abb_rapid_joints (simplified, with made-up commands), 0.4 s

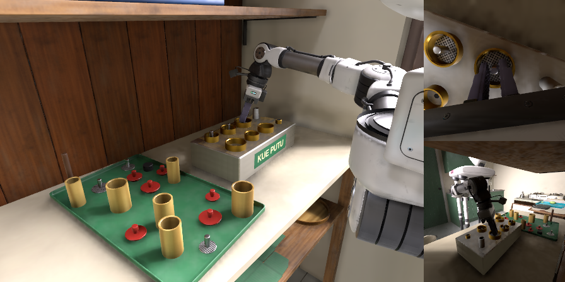R joints 66 101 -87 68 112 -83 138, 825 -271 118, 22 23 -95, 71 -70 0, 16. Torso joints 529. Base. Camera 154 345 420, 75 -53 -40, -59 -81 -3
MoveAbsJ [65.7,101.1,-86.7,68.1,111.5,-83.3,138.1], v10, fine, tool0;
g_MoveTo 15.9;
Set_torso [528.5];
Set_base [0.0,0.0,0.0];

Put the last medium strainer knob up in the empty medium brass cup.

MoveAbsJ [65.5,101.8,-86.0,67.6,111.9,-84.2,138.2], v30, fine, tool0;
g_MoveTo 26.6;
